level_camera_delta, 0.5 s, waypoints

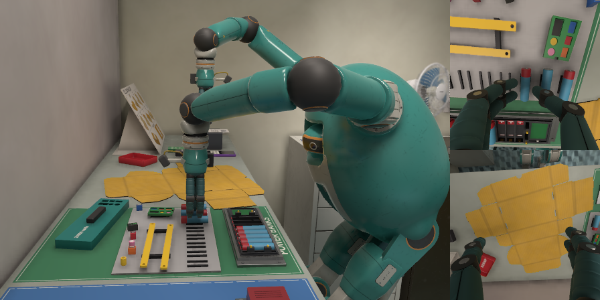R -61 175 1286, 0 100 0, 10 0 -99, 126, tips 0 -75 146, 12 74 147, -12 74 147. L -63 343 908, 0 100 0, -10 0 99, 23, tips 0 20 146, 12 -20 147, -12 -20 147. Base. Camera 386, 1 22 98, 100 -3 0

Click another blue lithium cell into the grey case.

R500500500 L500519500t500500500i500500500m500500500 B500500500
